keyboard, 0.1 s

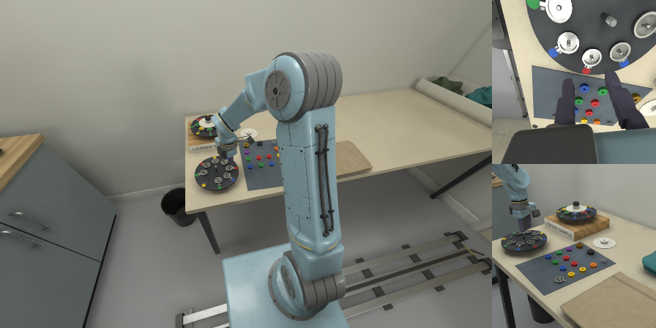R -65 522 485, 0 100 1, -58 -1 81, 35. Camera 638, 0 74 67, 100 0 0

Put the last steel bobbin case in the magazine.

> d22 w1 e2
